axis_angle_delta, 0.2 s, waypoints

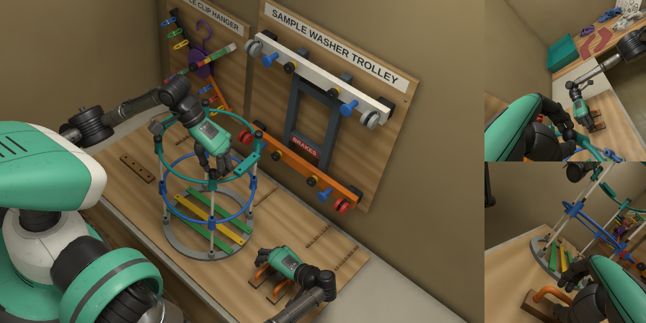R 471 -228 883, 0 48 -88, 0 88 48, 24, tips 15 27 124, 24 66 125, 6 67 125, -10 40 66, -21 39 59. L 407 -74 1233, 1 -5 -100, -21 98 -5, 14, tips 14 -31 124, 24 -60 125, 7 -61 125, -10 -43 56, -22 -42 50. Base. Camera -187 -659 2204, 51 43 -75, 69 -73 6

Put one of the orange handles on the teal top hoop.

right position: 0.0 0.0 0.0; gripper: 2.4; thumb: 0.0 0.0 0.0; index: 0.0 0.0 0.0; middle: 0.0 0.0 0.0; ring: 0.0 0.0 0.0; little: 0.0 0.0 0.0
left position: -0.1 -0.1 0.0; rotation: -0.56 -0.54 -0.63 0.1; gripper: 0.0; thumb: 0.2 -1.5 -0.4; index: -0.2 0.8 -0.3; middle: 0.0 0.5 -0.2; ring: 0.0 0.0 0.0; little: 0.1 0.1 0.0
